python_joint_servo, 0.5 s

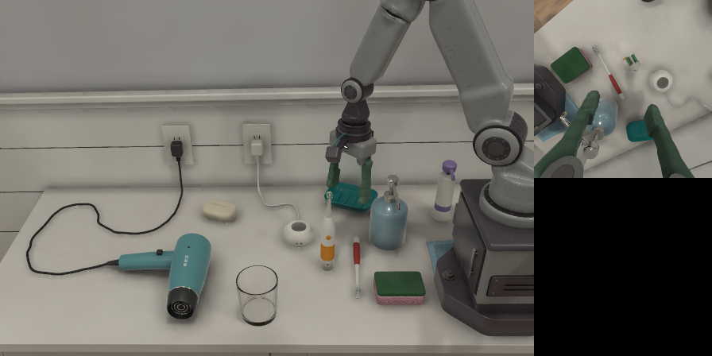R joints 26 25 134 11 22 -79, 288 -123 179, 4 6 -100, 69 -73 -2, 71. Camera 399 841 859, 5 -83 -56, -100 -3 -4
arm.servo_j([0.453, 0.428, 2.334, 0.192, 0.379, -1.387])
arm.gripper.move(0.071)

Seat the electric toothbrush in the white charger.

arm.servo_j([0.450, 0.532, 2.317, 0.256, 0.287, -1.557])
